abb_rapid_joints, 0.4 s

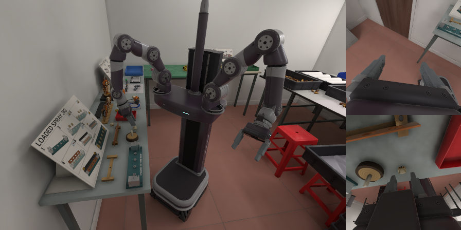R joints 22 29 26 118 16 27 6, 280 -245 56, -25 23 -94, -69 -72 0, 39. L joints 82 26 5 136 77 50 6, 261 434 182, 73 -13 -67, -29 -95 -13, 94. Torso joints 705. Base. Camera 867 476 650, -71 -49 -51, -59 81 4
T_ROB_R: MoveAbsJ [21.5,28.7,26.2,117.8,16.2,26.7,6.3], vmax, fine, tool0;
T_ROB_R: g_MoveTo 39.2;
T_ROB_L: MoveAbsJ [82.5,26.2,5.1,136.0,76.8,50.0,6.2], vmax, fine, tool0;
T_ROB_L: g_MoveTo 94.0;
Set_torso [704.5];
Set_base [0.0,0.0,0.0];

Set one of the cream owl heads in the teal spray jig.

T_ROB_R: MoveAbsJ [21.0,30.9,28.8,116.6,20.0,22.9,3.3], vmax, fine, tool0;
